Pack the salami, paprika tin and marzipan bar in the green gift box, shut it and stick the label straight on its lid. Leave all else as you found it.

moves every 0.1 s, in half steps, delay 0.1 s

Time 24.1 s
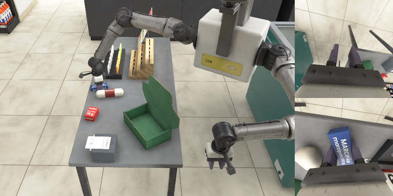C541 R421778599500600500471500596040e468672629 L568735416500600500400500498030e649679426

R508456497500510500500
R516436488498520501500
R527430473500530500500
R538436455500534500500
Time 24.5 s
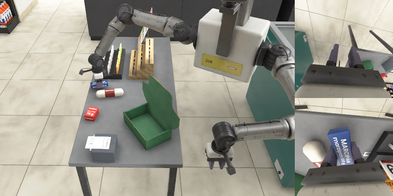C541 R424769597500600500481500598040e471664633 L568735416500600500400500498030e649679426

R548446437500534500500
R555456427500534500500
R556464423500534500500
R558472419499532498500
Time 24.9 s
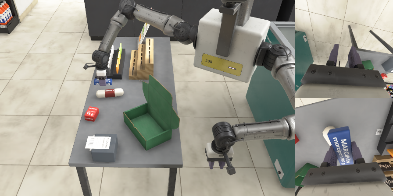C541 R434757584499600500506500600040e473660635 L568735416500600500400500498030e649679426

R559476416499528498500
R560480415500528500500
R560484415500528500500
R562486416499526498500
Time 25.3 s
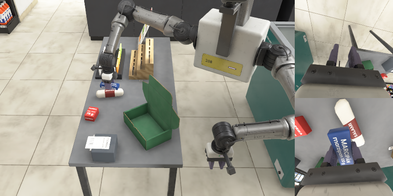C541 R447752565499600500528500596040e470665631 L568735416500600500400500498030e649679426

R562486416499526498500
R563488418500526500500
R563492415500526500500
R564494417499526498500
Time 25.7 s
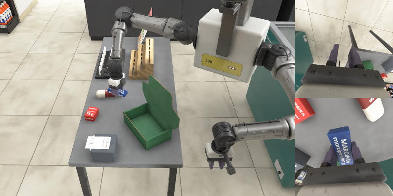C541 R460750548499600500546500589040e465676622 L568735416500600500400500498030e649679426

R564494417499526498500e478562436
R564498419500528500500e479560425
R564502419500530500500
R565508421502532499500
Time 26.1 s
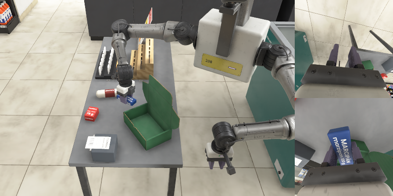C541 R474749530499600500563500578040e460690607 L568735416500600500400500498030e649679426

R562514426500534500500
R553524441499536498500
R541534458499536498500
R526532475500528500500
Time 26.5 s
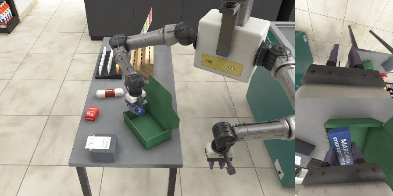C541 R486753515500600500580500559040e460702592 L568735416500600500400500498030e649679426

R511518489
R502504499
R498498501500500500500
R498498501
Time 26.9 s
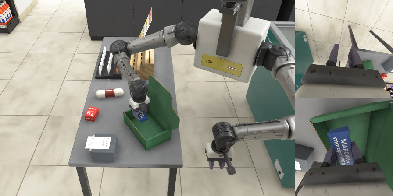C541 R489756513500600500585500552040e461704590 L568735416500600500400500498030e649679426

R500518500
R500554500
R500574500
R501574502
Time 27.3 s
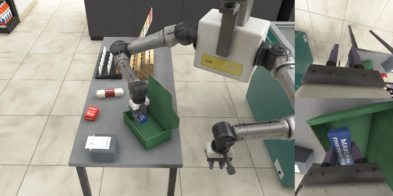C541 R488764513500600500586500552040e462708589 L568735416500600500400500498030e649679426

R500560500
R500548500
R500532500500502500508
R500514500
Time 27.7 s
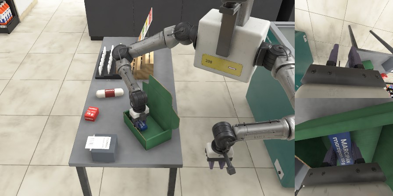C541 R489776513500600500586500552040e464712589 L568735416500600500400500498030e649679426

hold
hold
hold
hold
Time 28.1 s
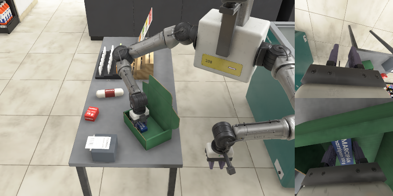C541 R489777513500600500586500551048e464712589 L568735416500600500400500498030e649679426

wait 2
R500466500
R500430500
R496412508500506500500
R489416519500512500500e484452522
